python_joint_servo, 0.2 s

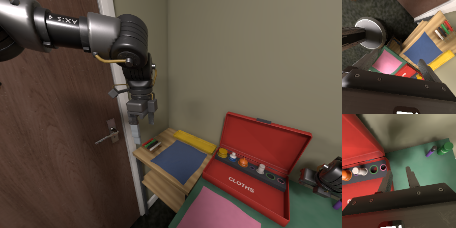R joints 105 57 -116 106 -65 -29 -19, 594 -464 114, 52 -25 -82, -43 -90 0, 37. L joints 144 20 -123 102 -69 47 75, 484 190 363, 0 0 -100, 100 0 0, 110. Torso joints 686. Base. Camera 140 20 612, 87 20 -45, 22 -98 0
right.servo_j([1.837, 0.988, -2.026, 1.850, -1.127, -0.509, -0.326])
right.gripper.move(0.037)
left.servo_j([2.520, 0.351, -2.152, 1.778, -1.210, 0.821, 1.314])
left.gripper.move(0.110)
torso.move(0.686)
base.move(0.000, 0.000, 0.000)

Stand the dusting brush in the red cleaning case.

right.servo_j([1.872, 1.128, -2.054, 1.858, -1.073, -0.494, -0.473])
left.servo_j([2.520, 0.351, -2.152, 1.778, -1.209, 0.820, 1.315])
